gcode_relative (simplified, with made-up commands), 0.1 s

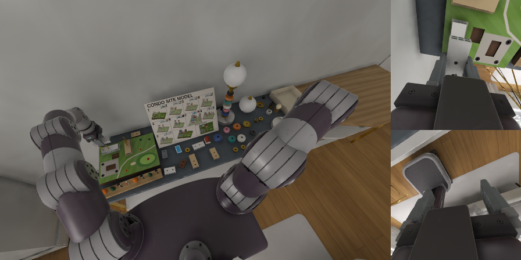R 139 -392 138, 1 0 -100, -26 -97 0, 94. L 580 333 141, 1 1 -100, -100 0 -1, 35. Base. Camera 9 -28 874, 52 -19 -83, -34 -94 0

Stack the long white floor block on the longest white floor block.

T1 G91 G1 X0.0 Y1.0 Z0.5
T2 G91 G1 X0.0 Y1.0 Z-0.4 A0.0 B0.0 C0.0 S25.3
